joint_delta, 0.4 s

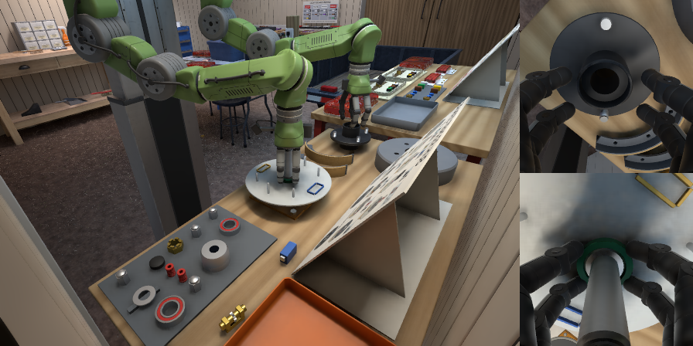R joints -24 -4 51 52 137 123 38, 485 -19 65, -1 0 -100, -54 84 0, 35, tips 19 -27 146, 18 25 146, -18 24 146, -18 -27 147. L joints 19 -7 60 49 135 127 -106, 499 345 95, 0 0 -100, 74 -67 0, 60, tips 18 38 147, 18 -38 147, -18 -38 147, -18 38 147. Torso joints 781. Base. Camera 828 -533 450, -55 65 -53, 78 63 -5

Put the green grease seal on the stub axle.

R500498508500494510494509t499494500i500506500m500508500r500493500 L500500500500500500500501i500500500m500500500r500500500 B500500500
